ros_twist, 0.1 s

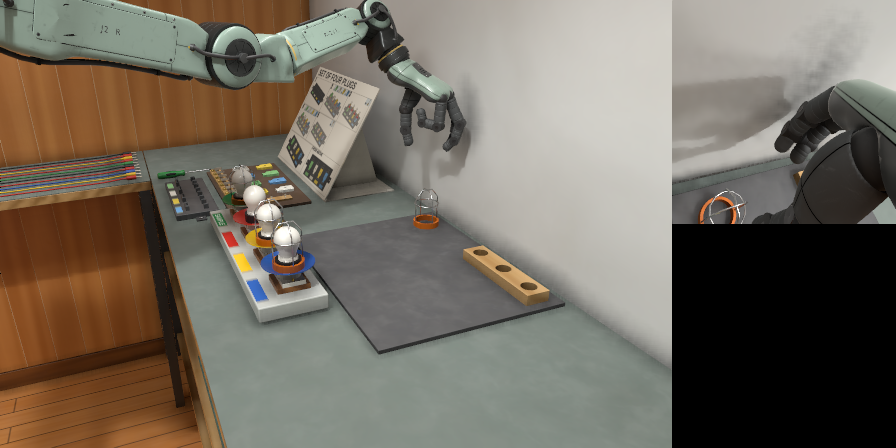R 801 349 199, 0 0 -100, 83 -56 0, 65, tips 19 14 149, 30 99 150, 8 98 150, -13 48 80. Base. Camera 419 -762 512, 15 91 -39, 98 -17 -3

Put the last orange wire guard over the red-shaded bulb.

twist: {linear: {x: 0.000, y: 0.000, z: -0.101}, angular: {x: 0.00, y: 0.00, z: 0.00}}
gripper: {position: 0.066}
thumb: {thumb_x: 0.000, thumb_y: 0.000, thumb_z: 0.000}
index: {index_x: 0.000, index_y: 0.000, index_z: 0.000}
middle: {middle_x: 0.000, middle_y: 0.000, middle_z: 0.000}
ring: {ring_x: 0.000, ring_y: 0.000, ring_z: 0.000}
cmd_vel: {linear: {x: 0.000, y: 0.000}, angular: {z: 0.00}}
